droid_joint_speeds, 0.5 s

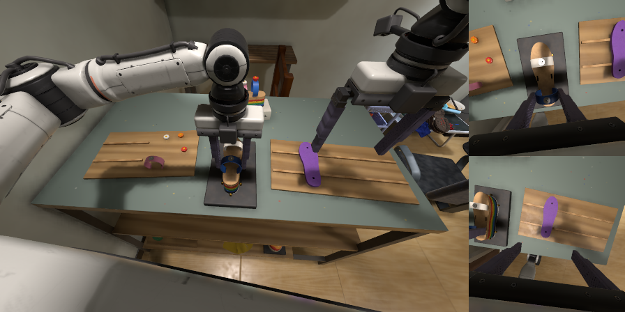R joints 102 44 -82 106 -78 102 -123, 430 -189 196, 0 0 -100, 12 -99 0, 128. L joints 85 26 -79 107 88 -100 87, 406 68 108, 0 0 -100, 11 -99 1, 57. Torso joints 310. Base. Head 10 52. Camera 144 13 473, 61 11 -78, 17 -98 0

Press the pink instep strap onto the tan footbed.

[0.00, 0.00, 0.00, 0.00, 0.00, 0.00, 0.00, 0.00, 0.00, -0.01, 0.00, -0.01, 0.00, 0.00, 0.00, 0.43, 0.000, 0.000, 0.000, 0.000, 0.00, 0.00]
